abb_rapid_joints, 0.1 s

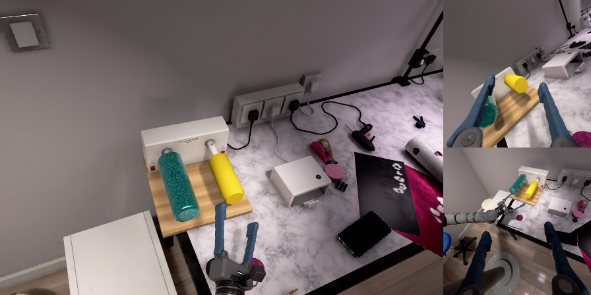R joints 69 51 -41 142 -128 98 3, 419 -90 402, 45 56 -69, 78 -62 0, 124. L joints 19 35 -48 99 -52 -39 -110, 659 167 144, 98 -19 4, -12 -76 -64, 102. Camera 262 294 849, 67 -11 -74, -7 -99 8
T_ROB_R: MoveAbsJ [69.4,51.2,-41.1,141.8,-128.5,98.3,3.1], vmax, fine, tool0;
T_ROB_R: g_MoveTo 124.0;
T_ROB_L: MoveAbsJ [19.4,34.7,-48.2,99.1,-51.8,-39.0,-110.5], vmax, fine, tool0;
T_ROB_L: g_MoveTo 102.0;

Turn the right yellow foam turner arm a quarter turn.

T_ROB_R: MoveAbsJ [69.3,51.3,-41.0,141.8,-128.4,98.2,3.1], vmax, fine, tool0;
T_ROB_L: MoveAbsJ [19.2,22.9,-46.9,93.0,-47.9,-53.3,-116.9], vmax, fine, tool0;
